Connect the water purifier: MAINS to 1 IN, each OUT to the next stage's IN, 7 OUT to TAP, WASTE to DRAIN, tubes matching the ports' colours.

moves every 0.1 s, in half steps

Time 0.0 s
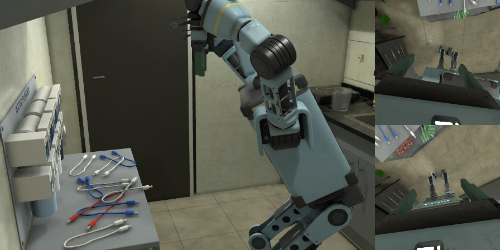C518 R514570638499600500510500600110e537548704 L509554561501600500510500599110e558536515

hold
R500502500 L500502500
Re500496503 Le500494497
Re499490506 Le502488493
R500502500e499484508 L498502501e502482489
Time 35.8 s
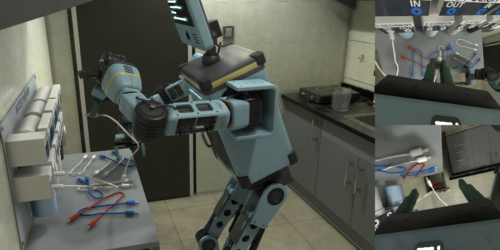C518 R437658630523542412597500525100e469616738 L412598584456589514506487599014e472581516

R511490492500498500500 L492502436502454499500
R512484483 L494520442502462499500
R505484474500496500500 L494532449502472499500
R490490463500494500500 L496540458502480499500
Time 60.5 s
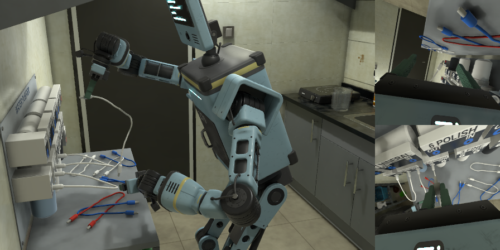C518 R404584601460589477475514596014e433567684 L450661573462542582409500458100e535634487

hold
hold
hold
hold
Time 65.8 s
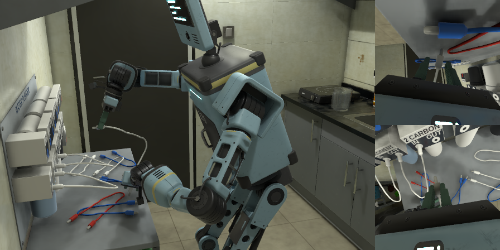C518 R412615605460589477475514596014e433584693 L441679601467563571406469484038e513645506

hold
hold
L500500500500500500462
hold
hold
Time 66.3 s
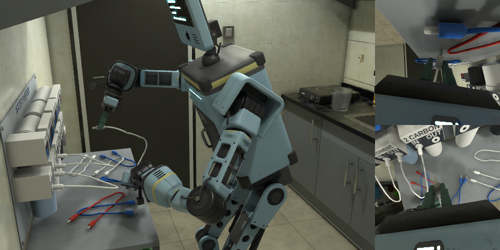C518 R412615605460589477475514596014e433584693 L441679601467563571406469484016e513645506

hold
hold
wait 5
L500496500
L500490500
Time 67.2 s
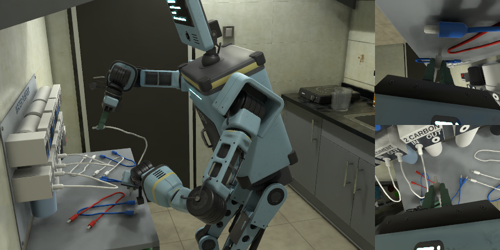C518 R412615605460589477475514596014e433584693 L441678601467563571406469484014e513645506

R503494508 L501474502
R508484521497500500500 L503456508
R517470540494500499500 L506432515497502500500
R526456558492500499500 L514412525493508500500
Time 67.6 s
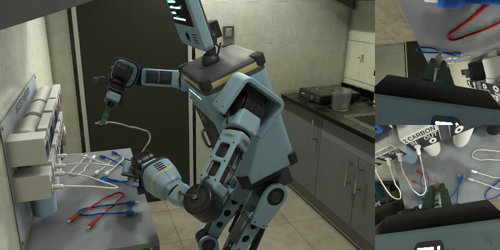C518 R415611611460588474475517595014e434583698 L442667603468564570406469486014e510643506

R522456569490500497500 L514400532483516500500e428458511
R508468574489500496500 L509396536471526502500e396434525
R483490568488500494500 L496396535460536503500
R455518556486500495500 L478400534450544507500
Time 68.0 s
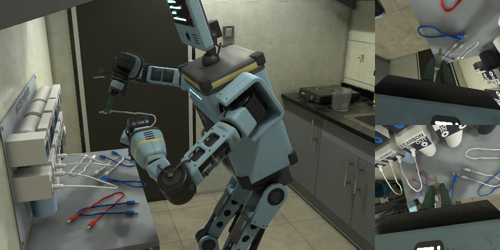C518 R414606625463587467476526594014e441583715 L443644610480579559407466514014e490630512

R429544546488500497500e532530553 L456414525446548515500
R414562535489500498500e526532538 L432430513447548522500
R410570520492500499500 L413454498452548529500
R414574502494500499500 L399480486455548534500
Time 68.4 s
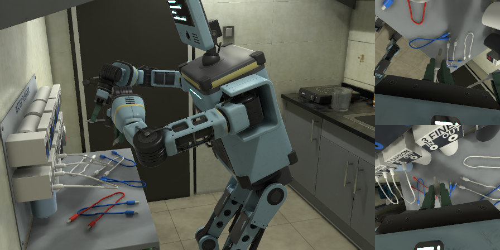C518 R396619632465585460476533591014e446590723 L427632612481593531427465559014e470606527

R421572482496500501500 L385502474460548540500
R428566464 L376514468466546545500
R440558457 L376520465474542545500e493482508
R451544462 L384520469482536539500e496490505
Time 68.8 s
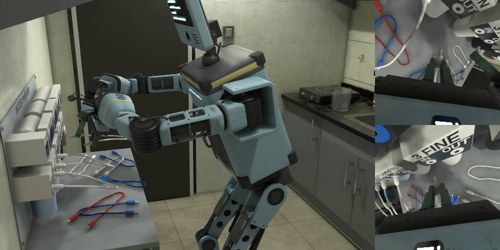C518 R382633625465584459476534591014e442598714 L401635606461590519462466586014e467597533

R464526472 L400520473489528528500e499500508
R476512485 L422516479494516519500e497502512
R488506494 L446514485498508511500e497506512
L468508494
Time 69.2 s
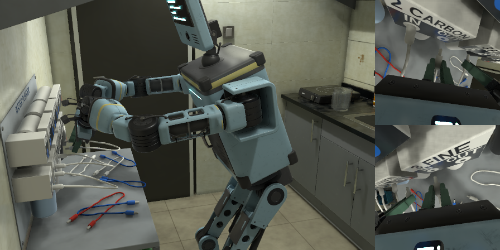C518 R377636622464584459476534591014e439599709 L386638602453586520477466591014e466597536

L485504496
hold
R500500500
hold
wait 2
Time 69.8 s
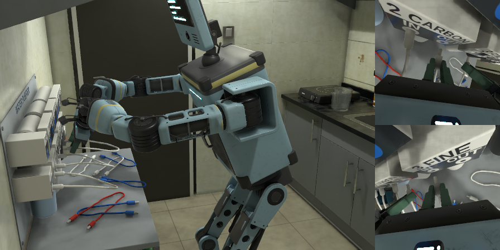C518 R377635622464584459476534591014e439599708 L385638601452586520477466591014e466598536

R493500498 L494500499
R485500494498502501500 L489502498498500501500
R480500493 L482502496500498503500
R475500494 L479500496500498503500
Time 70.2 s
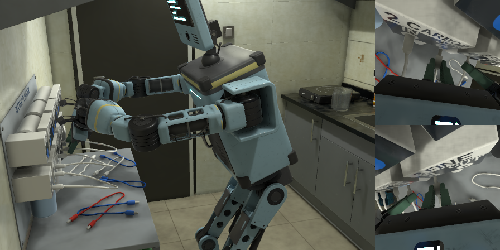C518 R374636621464584459477535591014e438600707 L382638601451585519476466591014e466598538

R474500492500500503500 L479500496
R474500492 L478500494
R470500493499502506500e492494483 L478500494500500503500
R464500492 L471500492
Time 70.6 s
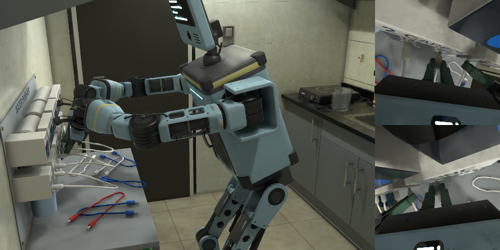C518 R371636620463584459477534591014e437599703 L379638600451585519476466591014e465597541

R458500491498502507500 L466502491499500506500
R458500491 L463502490499498506500
R461500492 L460502490
L458502491
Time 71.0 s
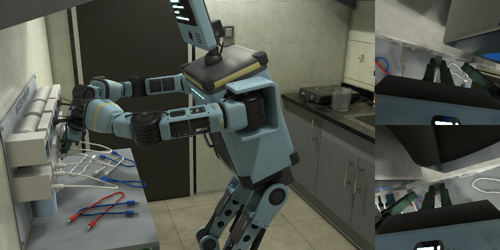C518 R370636620464584460476534591014e437599701 L377638600451585518476467591014e465597544

L463502490500500507500
hold
hold
R467500492 L467502492
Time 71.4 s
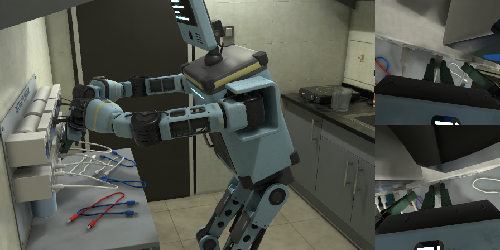C518 R370636620464584460476534591014e436599701 L377638600451585519476467591014e465597544

R472500493496502505500 L472502493500498507500
R482500496498502504500 L484500495501500504500
R492500499498502501500 L493500498
R497500500498500501500 L500500500501500502500
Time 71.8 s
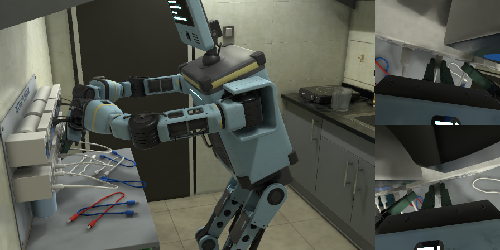C518 R370636620464584459476534591014e437599702 L377638600451585519477466591014e465597542

R503500500 L504500502
R503500500 L506500501
R503500500500500500500
hold
hold
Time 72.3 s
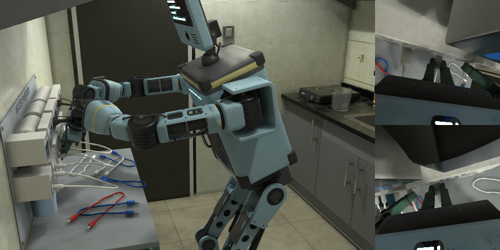C518 R370636620463584459476534591014e437599703 L377638600450585519477466591014e465597541

L503498500500500500500 B500500500
hold
hold
hold
L500500500
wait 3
R504500502500500500512 L500500500500500500511
hold
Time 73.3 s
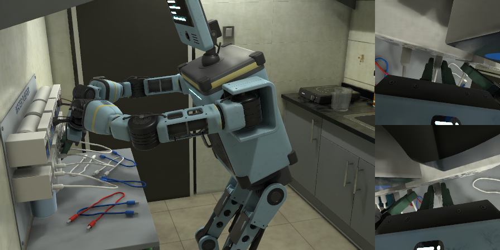C518 R370636620463584459476534591025e437599703 L377638600451585519477466591025e465598541

hold
hold
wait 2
L503498500
R503498500 L506496501
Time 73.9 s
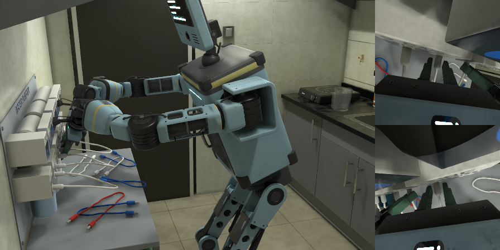C518 R370636620463584459476534591026e437599704 L378638600451585519477466591025e465598541

R505494504 L512492499
R512484509 L520482497500500497500
R521476514499502496500 L534470495
R541474522500508487500 L555462494500504500500
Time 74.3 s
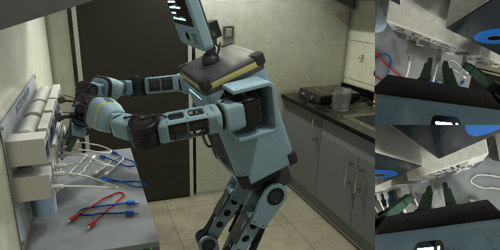C518 R374632623465584459478535591026e438598706 L383633599451585520477466591025e465597537

R561480524502514479500 L574462492498510501500
R584494522500522463500 L590468493497522500500e520494433
R602512519496530451500 L596478498494538499500e522496433
R612526516491534442500 L594488499493556500500e525500436
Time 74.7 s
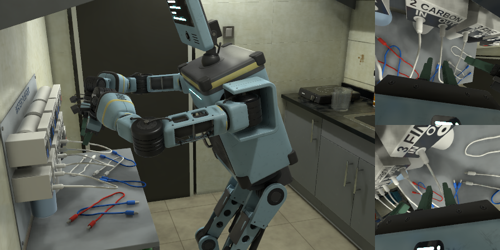C518 R393632627483591462506539592026e440597712 L403627598456585527497468595025e470596523

R618534514486538438500 L593492500492570499500e525502444
R618532511477540440500e539524556 L591490502493578500500e525500454
R616530508470538443500e552526566 L591492502491580502500
R602524506468534451500 L590492500491582504500
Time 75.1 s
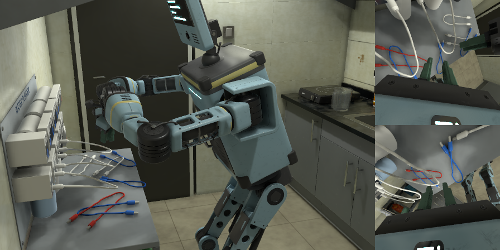C518 R417639629509584447548543577026e448602724 L422625598474587542549475583025e475596512

R585520504472530459500 L590492500494582505500
R558512501478522471500 L590490497494582505500
R534508499485512484500 L588494497495580506500
R516504501 L581506494496582508500
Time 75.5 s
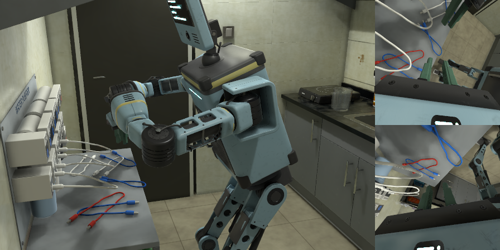C518 R429641630515574434565543563026e458605733 L442624597497588547589481541025e478597507

L571520492496582508500
L558538491498580507500
L546556488500578507500
L538570487500580507500e503532508
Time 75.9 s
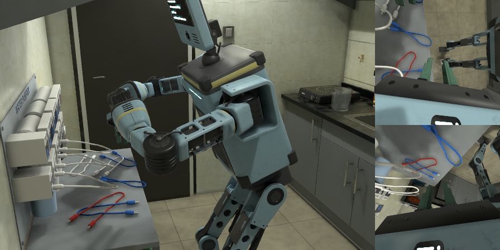C518 R429641630515574434565543563026e458605734 L454633595519589541598488483025e480603507

L534576485502582509500e501532512
L531578484503580508500e501534514
L530580483505580506500e501534514
L530578483506580508500
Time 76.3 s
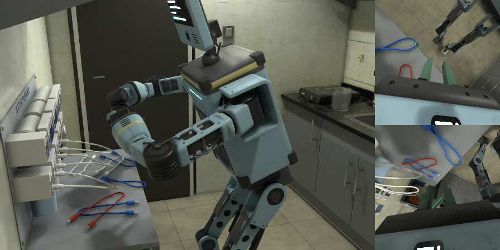C518 R429641630515574434565543563026e458605734 L461650591535589528571494430025e480610509

L530578483506578505500
L528582481506568505500
L524584482505556504500
L513580480504538502500
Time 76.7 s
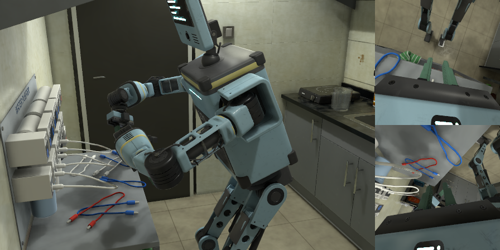C518 R429641630515574434565543563026e458605734 L466668587543590513531499405025e481617513

L493564480501522502500
L469546478
L447528480
L433514480501500502500
